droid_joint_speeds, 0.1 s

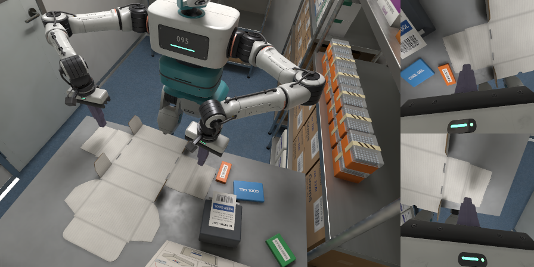R joints 93 47 -90 102 97 -91 50, 451 -203 82, -5 6 -100, 9 -99 -6, 0. L joints 103 47 -103 100 102 -84 45, 457 216 83, -5 -5 -100, -11 -99 6, 0. Torso joints 334. Base. Camera 906 330 786, -62 -18 -77, -36 93 7

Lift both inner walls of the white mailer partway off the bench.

[-0.13, 0.27, -0.07, -0.13, -0.32, 0.09, -0.45, 1.00, -0.13, 0.26, -0.09, -0.12, -0.40, 0.09, -0.32, 1.00, -0.002, 0.000, 0.000, 0.00]
